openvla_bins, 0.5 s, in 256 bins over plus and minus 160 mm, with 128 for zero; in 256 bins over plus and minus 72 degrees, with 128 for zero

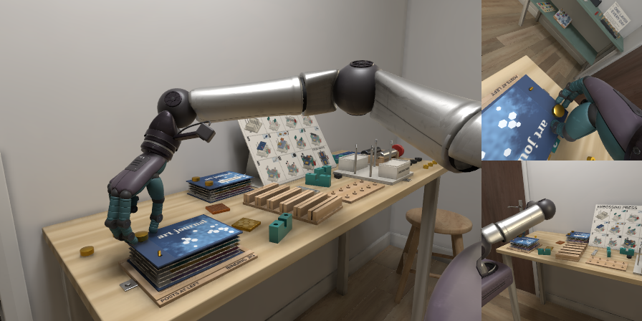R -174 124 539, 3 98 21, -62 19 -76, 30, tips 15 24 124, 24 70 125, 6 70 125, -10 40 66, -22 39 60. Base. Camera 298, -3 -98 -21

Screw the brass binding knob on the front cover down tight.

128 129 128 127 122 127 81 128 128 128 128 128 128 128 128 128 128 128 128 128 128 128 128 128 128
